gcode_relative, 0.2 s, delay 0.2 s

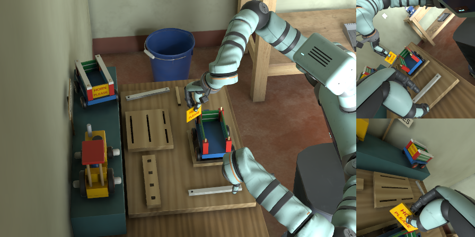R 574 -87 173, 0 1 -100, 65 -76 0, 0, tips 13 33 104, 17 45 105, 3 46 105. L 498 218 157, 0 0 -100, -7 100 0, 15, tips 13 -20 104, 13 -59 105, 5 -37 62. Base. Camera 714 1273 1339, -5 -75 -66, -100 7 0

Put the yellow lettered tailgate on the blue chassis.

T1 G91 G1 X-19.1 Y26.6 Z4.2 A-0.2 B-0.2 C-11.1 S0.0
T2 G91 G1 X0.0 Y0.0 Z0.0 A0.0 B0.0 C0.0 S15.2
